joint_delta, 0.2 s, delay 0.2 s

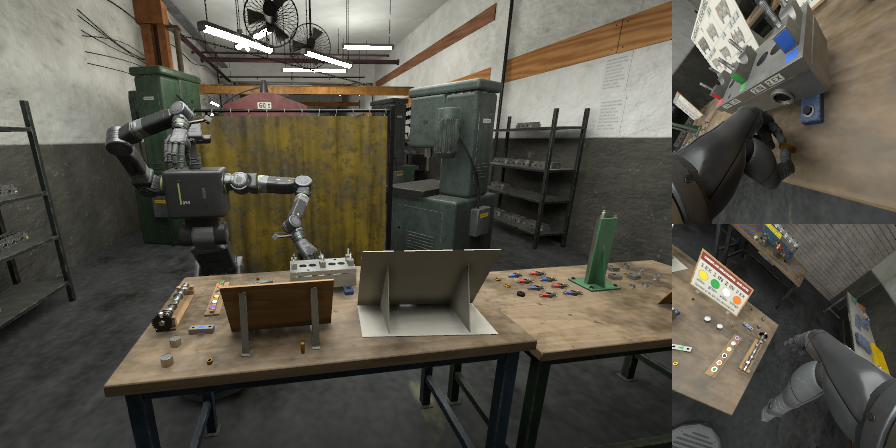R joints 134 2 -81 73 -88 100 -108, 428 81 501, 0 0 -100, 100 0 0, 96, tips 15 -12 123, 21 106 124, 4 106 125, -13 107 122, -28 104 102. L joints 32 87 -58 105 33 -49 74, 408 545 17, 0 12 -99, -86 -50 -6, 1, tips 18 -34 106, 19 -56 108, 6 -44 70, -10 -40 62, -21 -39 56. Torso joints 290. Base. Camera 1759 484 590, -96 14 -26, 14 99 -1

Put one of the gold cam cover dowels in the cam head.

L501502502503503498498499t501494498i501507497m500500495r500499496l500499497 B500500500
